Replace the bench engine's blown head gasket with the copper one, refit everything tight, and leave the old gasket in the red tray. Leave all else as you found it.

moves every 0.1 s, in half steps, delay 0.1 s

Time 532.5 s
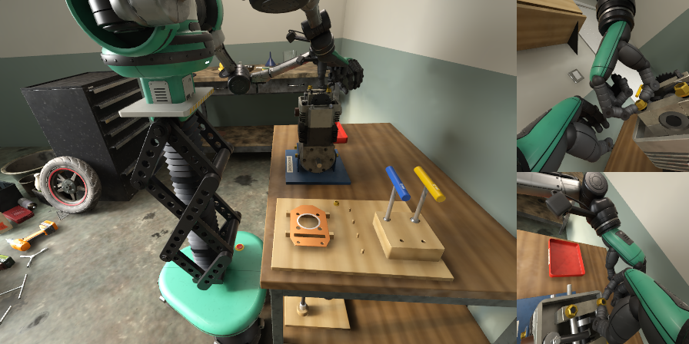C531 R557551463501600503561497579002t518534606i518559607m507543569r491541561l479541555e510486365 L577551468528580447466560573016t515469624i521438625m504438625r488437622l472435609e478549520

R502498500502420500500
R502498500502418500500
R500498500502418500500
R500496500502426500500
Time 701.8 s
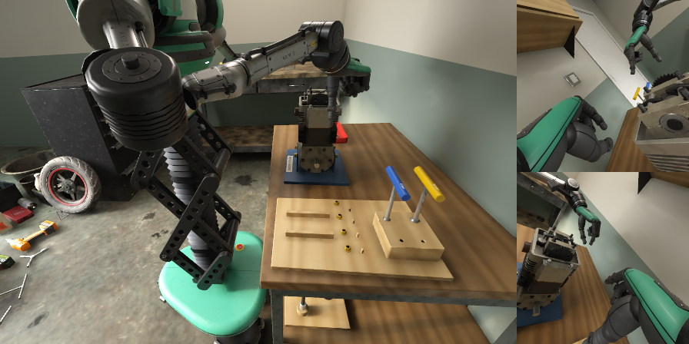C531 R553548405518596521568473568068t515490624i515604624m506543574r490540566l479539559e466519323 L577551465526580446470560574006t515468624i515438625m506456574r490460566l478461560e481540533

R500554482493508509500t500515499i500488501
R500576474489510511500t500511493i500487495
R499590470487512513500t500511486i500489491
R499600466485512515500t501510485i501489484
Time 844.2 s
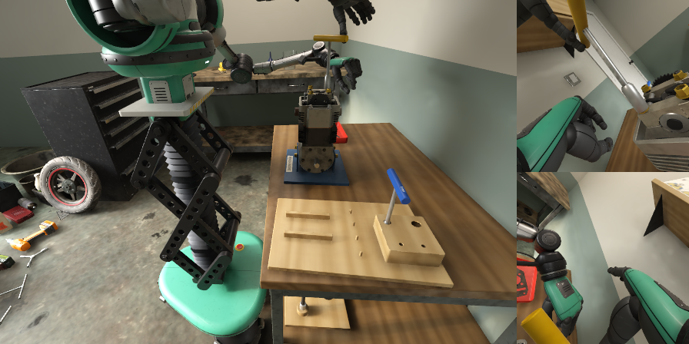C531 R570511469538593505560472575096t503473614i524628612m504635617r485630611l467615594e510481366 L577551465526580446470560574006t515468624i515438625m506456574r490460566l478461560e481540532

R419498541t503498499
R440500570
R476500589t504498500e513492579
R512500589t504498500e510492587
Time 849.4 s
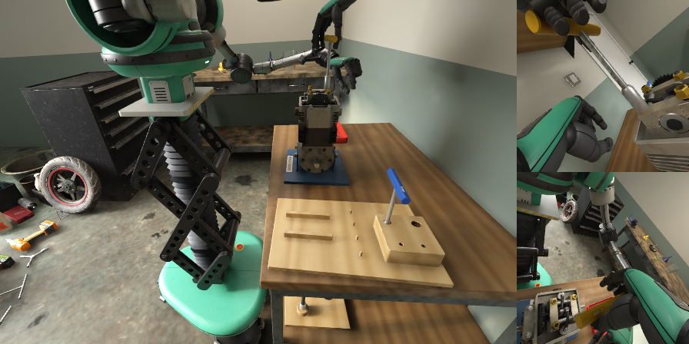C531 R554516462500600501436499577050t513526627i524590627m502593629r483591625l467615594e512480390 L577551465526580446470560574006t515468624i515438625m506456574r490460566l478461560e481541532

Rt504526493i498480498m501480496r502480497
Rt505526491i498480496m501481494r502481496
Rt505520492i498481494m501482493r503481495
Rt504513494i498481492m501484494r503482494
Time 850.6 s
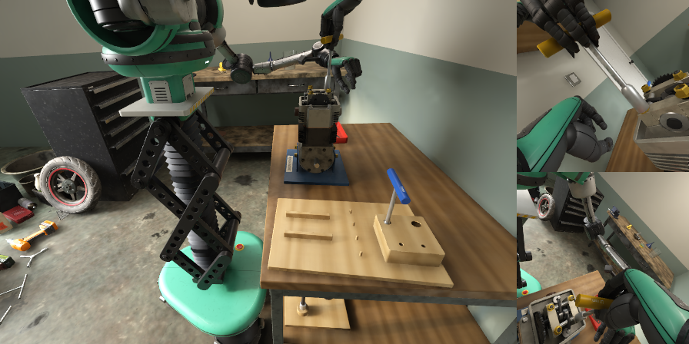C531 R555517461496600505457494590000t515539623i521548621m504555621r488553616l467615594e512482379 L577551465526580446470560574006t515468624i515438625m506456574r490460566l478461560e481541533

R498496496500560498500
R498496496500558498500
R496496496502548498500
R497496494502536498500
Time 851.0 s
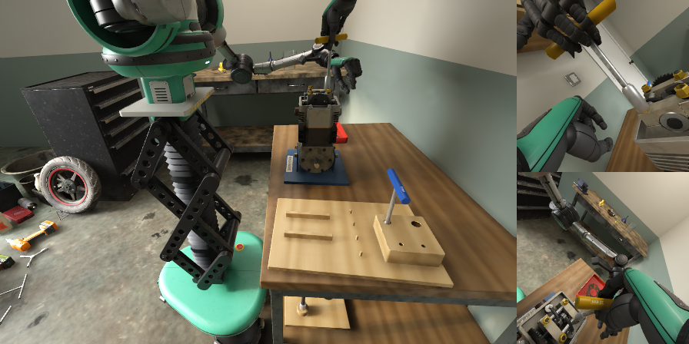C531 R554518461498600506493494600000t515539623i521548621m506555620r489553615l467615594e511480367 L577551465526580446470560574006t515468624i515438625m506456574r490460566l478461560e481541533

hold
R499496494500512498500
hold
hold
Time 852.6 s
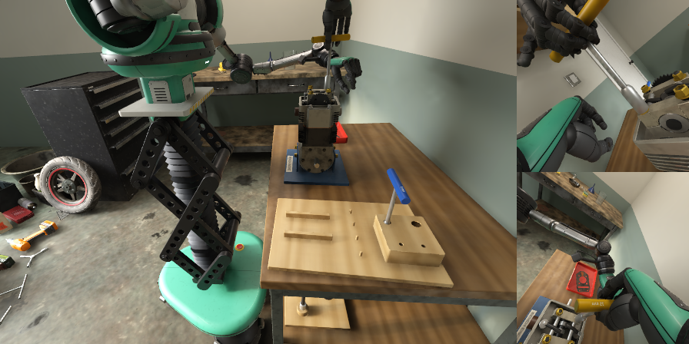C531 R554518464497600504533498594000t514538623i521547620m506554620r489553615l467615594e508471365 L577551465526580446470560574006t515468624i515438625m506456574r490460566l478461560e481541533

R504504498500520500500t506526490r500489498
R504504498498514500500t507526490r500490500
Rt508525490
Rr501487495
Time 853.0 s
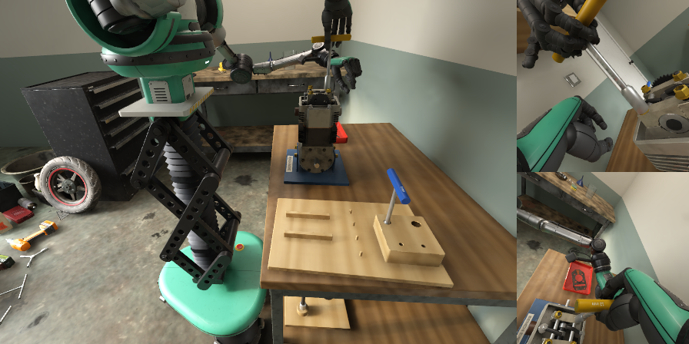C531 R554518464497600504540497592000t514537624i521547620m506554620r488555618l467615594e508470365 L577551465526580446470560574006t515468624i515438625m506456574r490460566l478461560e481541533

Rt509525490r501484492
Rt508488500i500516505m501511500r499510499
Rt512466500i499515504m502510499r502512501
Rt515460502i499519506m502514504r500519506
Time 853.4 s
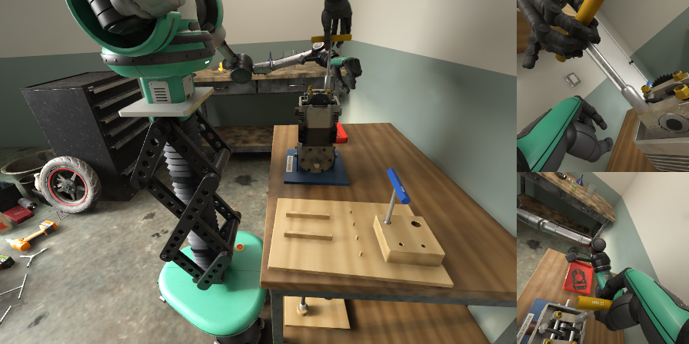C531 R554518464497600504540498591001t516536623i521550621m506555619r484553618l467615594e508470365 L577551465526580446470560574006t515468624i515438625m506456574r490460566l478461560e481541533

Rt505465500i499520504m502518506r503519504
Rt493474496i500520502m499519505r502520503
R498500500t488481494i501521500m498520503r501520501
Rt490488495i501521498m497520501r499520499
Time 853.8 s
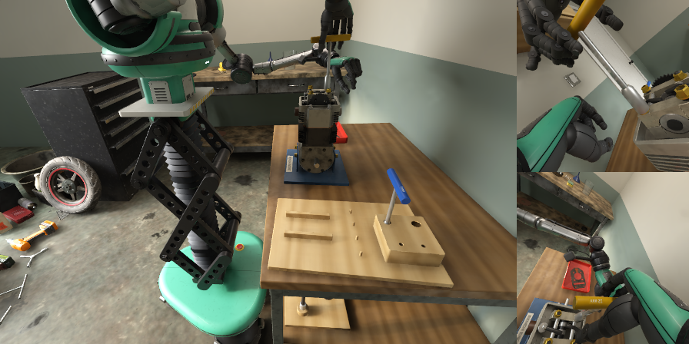C531 R555518464497600503543498590077t524488623i520580627m508581625r488583624l467615594e508469365 L577551465526580446470560574006t515468624i515438625m506456574r490460566l478461560e481541532

Ri501520497m498520500r499520497
Ri501520495m498521498r499520495
Rt499499500i501516495m499520496r499520494
Ri501512496m499520494r498519492
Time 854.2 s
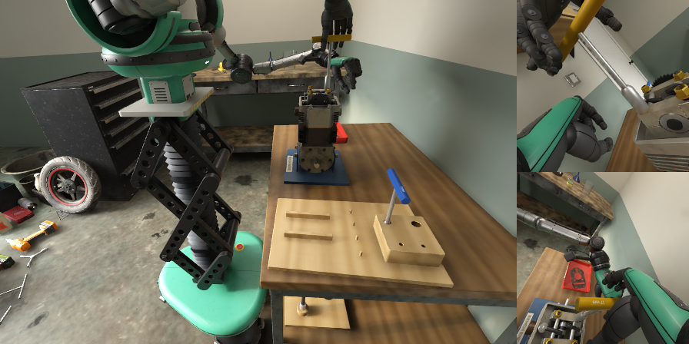C531 R555519464497600503543498590096t516479619i522603624m505604625r487606621l467615594e508469365 L577551465526580446470560574006t515468624i515438625m506456574r490460566l478461560e481541533

Ri500508497m500516495r499515493
Rm500511497r499511495
Rm500508498r499506497
Rm500507498
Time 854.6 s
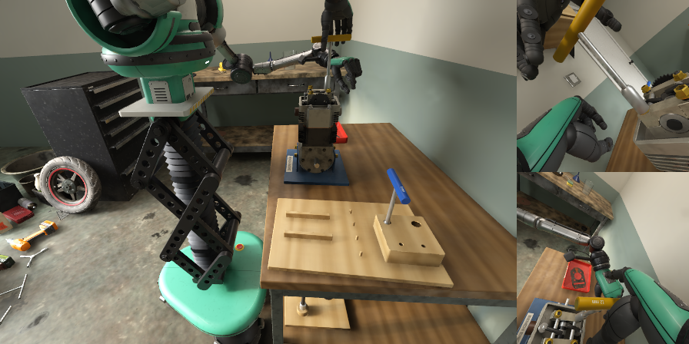C531 R555518464497600503543498590096t516479620i522616619m504626619r485628612l467615594e508469365 L577551465526580446470560574006t515468624i515438625m506456574r490460566l478461560e481541533

Rm500506498
R500500502
hold
hold
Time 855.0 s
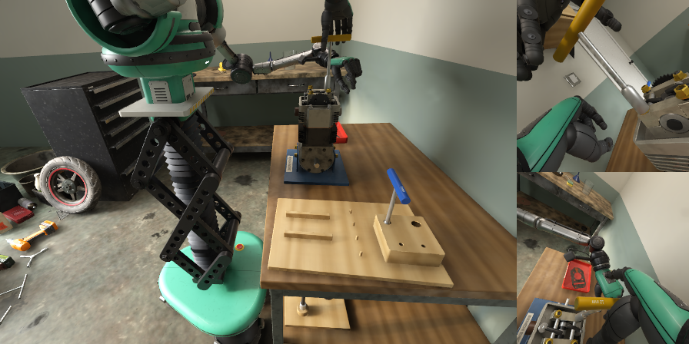C531 R555519464497600503543498590096t516479620i522616620m504634617r484630611l467615594e508469365 L577551465526580446470560574006t515468624i515438625m506456574r490460566l478461560e481541533

hold
R498482500498504498500
R498464500496512496500
R496464504487530491500
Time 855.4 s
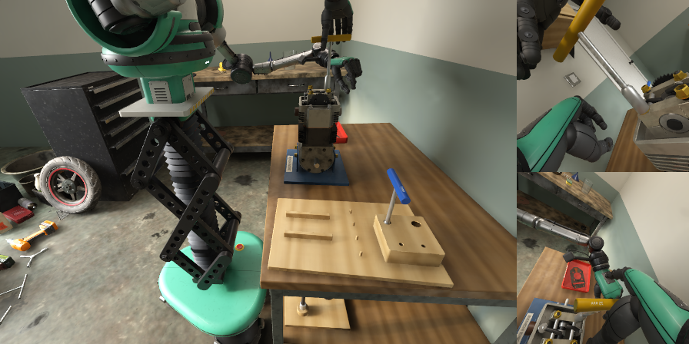C531 R555515464498600502546499589096t516479620i522616620m504635617r484630611l467615594e507466365 L577551465526580446470560574006t515468624i515438625m506456574r490460566l478461560e481541533

R497478506479546488500e478420540
R495486509475554486500e473414561
R497486508474556484500e472424573
R497488510474556484500e473438583
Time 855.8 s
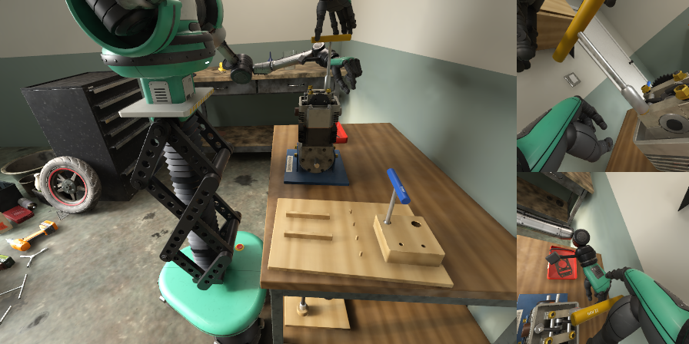C531 R554512464504599488570506571096t516479620i522616620m504635617r484630611l467615594e504455372 L577551465526580446470560574006t515468624i515438625m506456574r490460566l478461560e481541533

R499488508474558484500e482464588
R499490506474558484500e496496585
R499492506475556486500e507524580
R501496506477550488500e511536573
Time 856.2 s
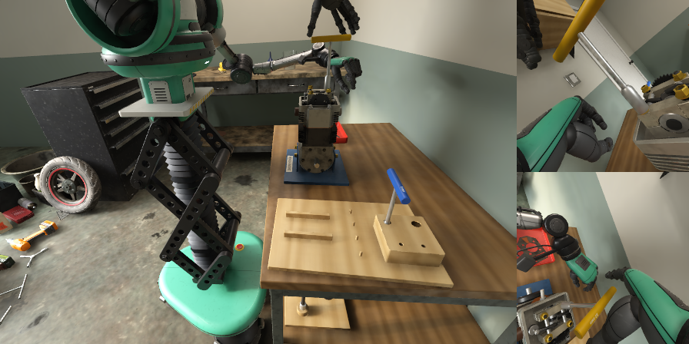C531 R554510465505594467594506533096t516479620i522616620m504635617r484630611l467615594e501448392 L577551465526580446470560574006t515468624i515438625m506456574r490460566l478461560e481541533

R500504502481542490500e512542561
R499514494487526493500e513536531
R499520490e512526503
R501516490e509514493
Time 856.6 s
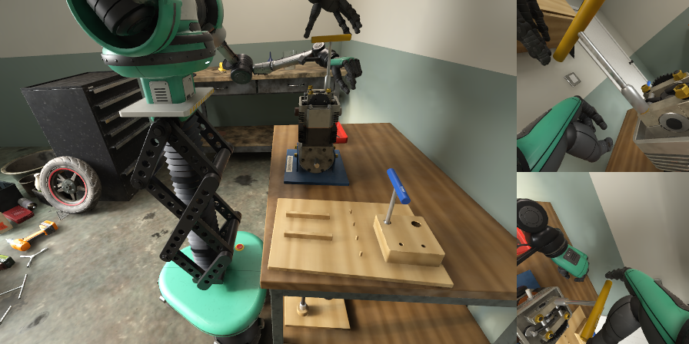C531 R554511464502590457599504513096t516479620i522616620m504635617r484630611l467615594e503454400 L577551465526580446470560574006t515468624i515438625m506456574r490460566l478461560e481541533

R499508494
hold
hold
hold
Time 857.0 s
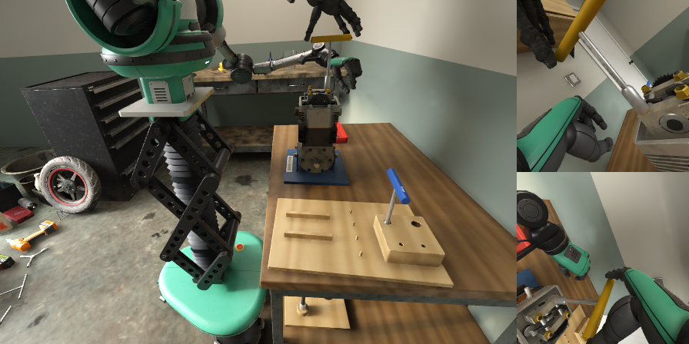C531 R554513463502590457599504513096t516479620i522616620m504635617r484630611l467615594e504456399 L577551465526580446470560574006t515468624i515438625m506456574r490460566l478461560e481541533

hold
Rt499506502m500490504
Rt499520505m499481509
Rt499520504m499480508
Rt499513502m500484505
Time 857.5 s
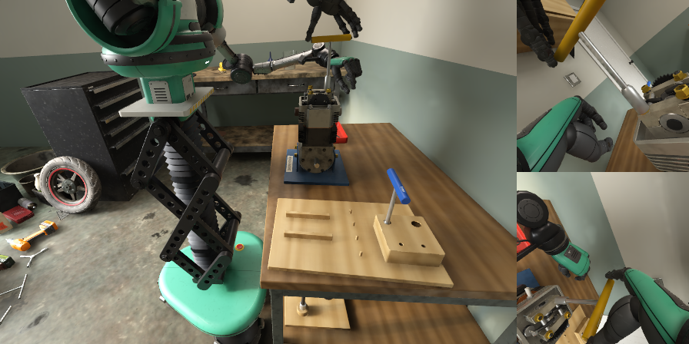C531 R554513463502590457599504513096t515489623i522616620m504622623r484630611l467615594e504456399 L577551465526580446470560574006t515468624i515438625m506456574r490460566l478461560e481541533

Rt505507501m500480506
Rt502507501
Rt503507501m501481505
Rt504508502m501484505
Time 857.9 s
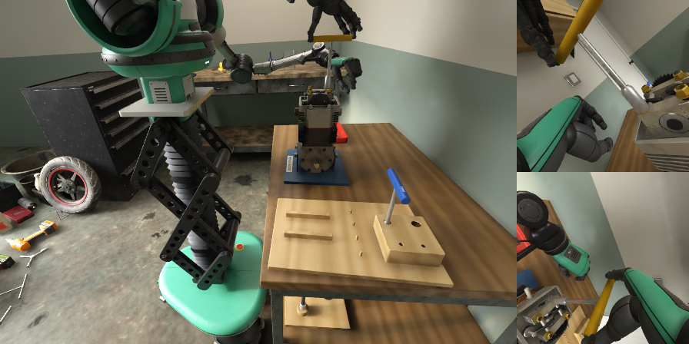C531 R555513464503590457599503513096t518489621i522616620m503619624r484630611l467615594e504456399 L577551465526580446470560574006t515468624i515438625m506456574r490460566l478461560e481541533

Rm502485504
Rt503509502
hold
hold
R498500498500490500500e507508483
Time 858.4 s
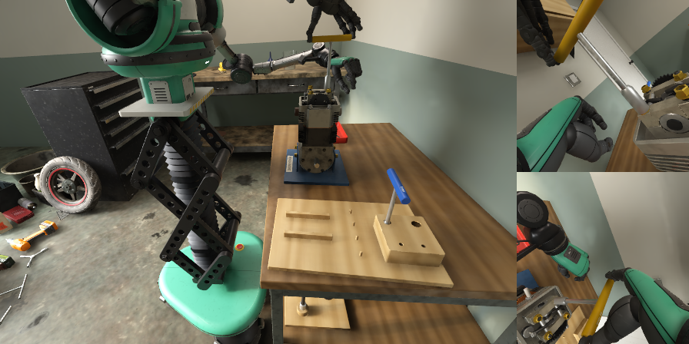C531 R554513463503590457599503514096t521489621i522616620m504618624r484630611l467615594e504456399 L577551465526580446470560574006t515468624i515438625m506456574r490460566l478461560e481541533

R496500496502480498500e513514467
R498498496502484500500e513518471
R500494498
R500490500e508516495
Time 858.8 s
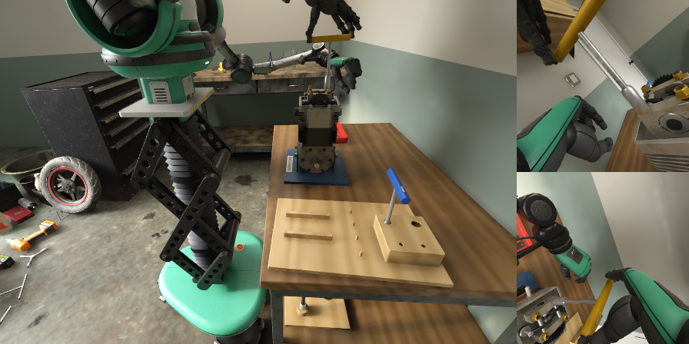C531 R554513463508591459597502523096t524488621i522616620m504617625r484630611l467615594e506458394 L577551465526580446470560574006t515468624i515438625m506456574r490460566l478461560e481541533

R500482500e506512495
R500476500500500500500e504508498
R496472498500498500500e504506496
R484478499500484500500e506508479
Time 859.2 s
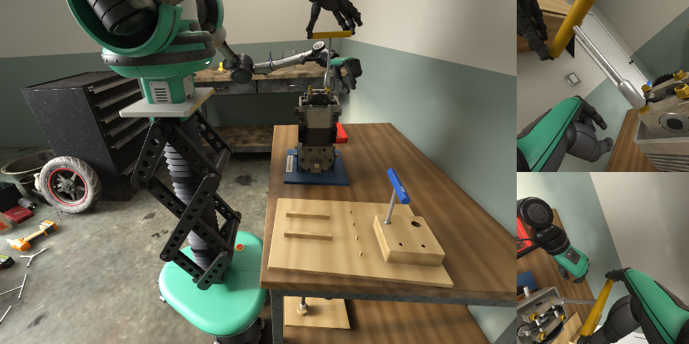C531 R554509463508591459597502523096t524488621i522616620m504617625r484630611l467615594e507460393 L577551465526580446470560574006t515468624i515438625m506456574r490460566l478461560e481541533

R470484501500468500500e507504461
R458490502500456500500
R454488500500450498500
R452492500500448500500
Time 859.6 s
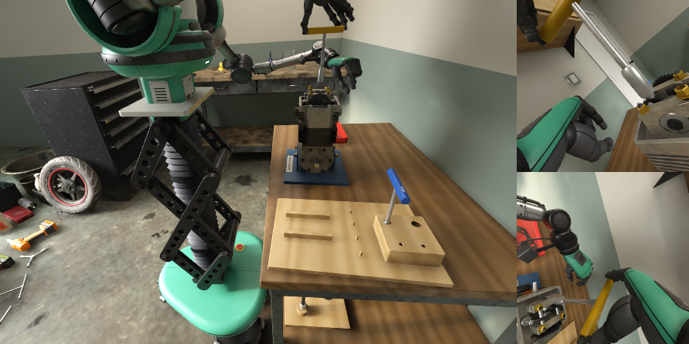C531 R549506464517591462590502545096t524488621i522616620m504617625r484630611l467615594e508461387 L577551465526580446470560574006t515468624i515438625m506456574r490460566l478461560e481541533

R454496500500450500500
R468508501500466500500
R484520501500482500500
R494518503500494502500
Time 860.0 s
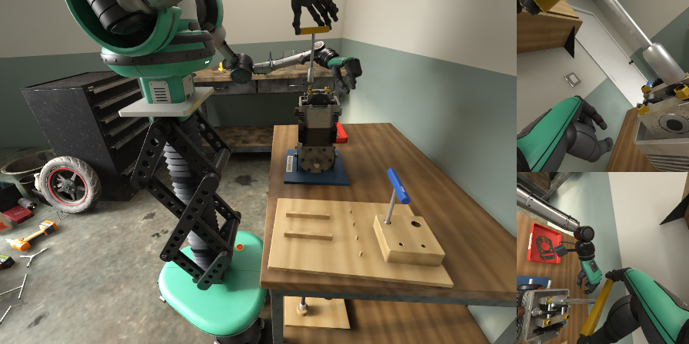C531 R541507464529590468573501568096t524488621i522616620m504616625r484630611l467615594e508462376 L577551465526580446470560574006t515468624i515438625m506456574r490460566l478461560e481541532

hold
hold
hold
R500496498500498498500
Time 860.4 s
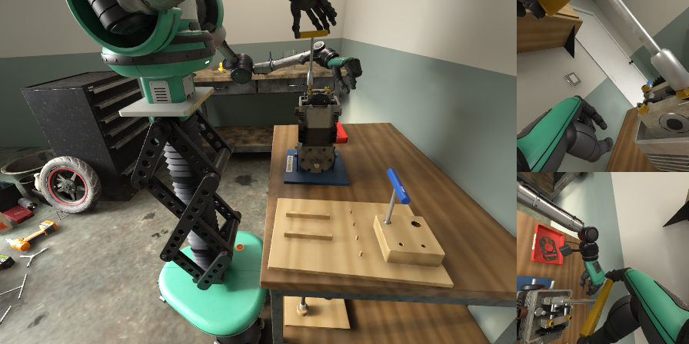C531 R541509464528591469572501570096t524488621i522616620m504616625r484630611l467615594e508463376 L577551465526580446470560574006t515468624i515438625m506456574r490460566l478461560e481541533

R500494498498494496500
hold
R500498498
R500500500
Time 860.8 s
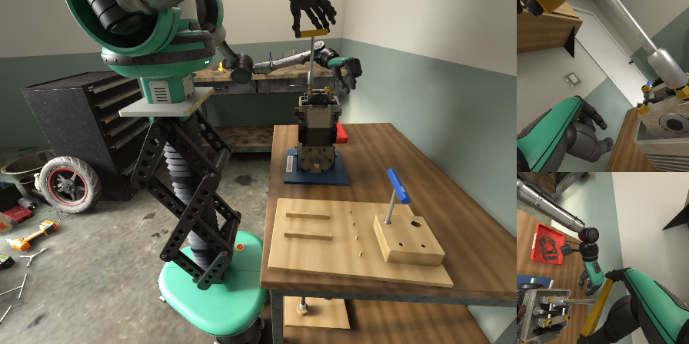C531 R541508464531590469570501572096t524488621i522616620m504616625r484630611l467615594e508463375 L577551465526580446470560574006t515468624i515438625m506456574r490460566l478461560e481541532

R500502500
R500502500
R500502500
hold
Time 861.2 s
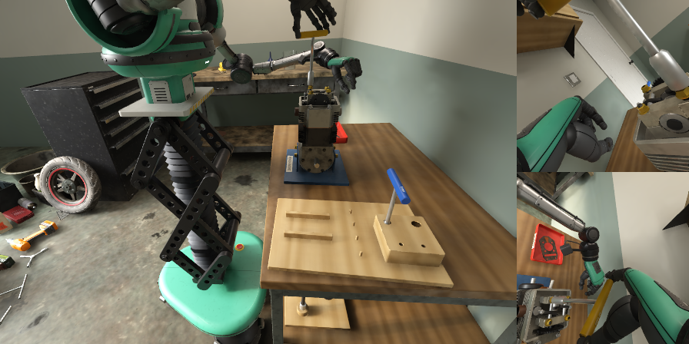C531 R541509464531590469570501571096t524488621i522616620m504616625r484630611l467615594e508463375 L577551465526580446470560574006t515468624i515438625m506456574r490460566l478461560e481541533

R498500500
hold
hold
hold
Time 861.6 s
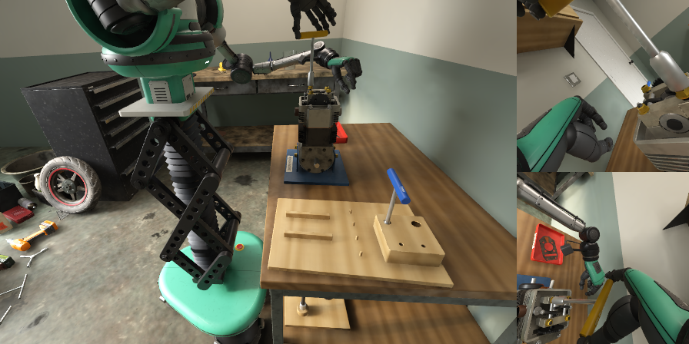C531 R541509464531590469570501571096t524488621i522616620m504616625r484630611l467615594e508463375 L577551465526580446470560574006t515468624i515438625m506456574r490460566l478461560e481541532

R500498500500500498500
hold
R500500500
R500502500
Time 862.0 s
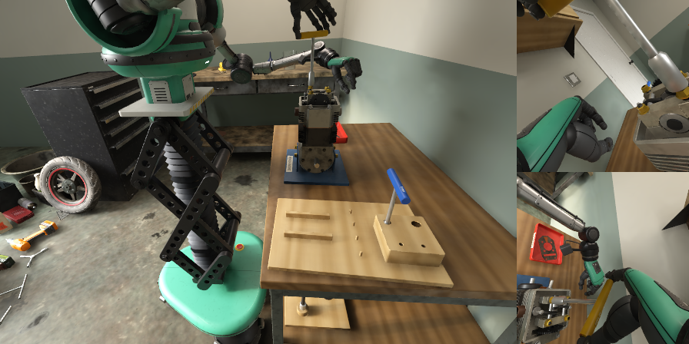C531 R541509464531590469570500571096t524488621i522616620m504616625r484630611l467615594e508463375 L577551465526580446470560574006t515468624i515438625m506456574r490460566l478461560e481541532

R500504500
R498504500
R498504500
hold
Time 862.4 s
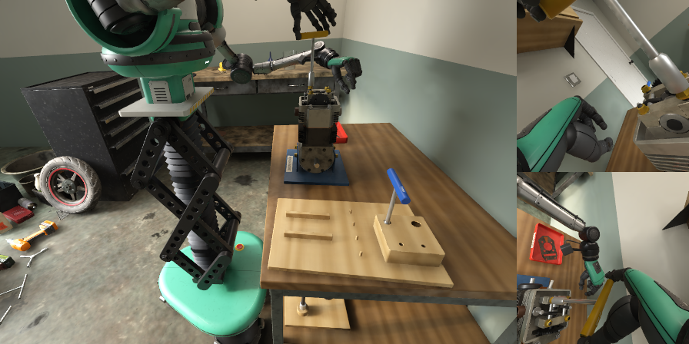C531 R541510464532590469570500571096t523488621i522616620m504617625r484630611l467615594e508463375 L577551465526580446470560574006t515468624i515438625m506456574r490460566l478461560e481541532

hold
R500498498
R500494498
R500492498
Re496490500
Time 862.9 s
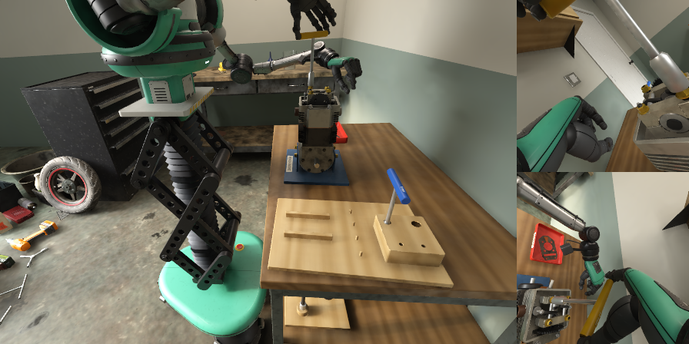C531 R541509464531590469570501572096t524488621i522616620m504616625r484630611l467615594e508463375 L577551465526580446470560574006t515468624i515438625m506456574r490460566l478461560e481541532

R498498500
hold
R498502500
R500502500
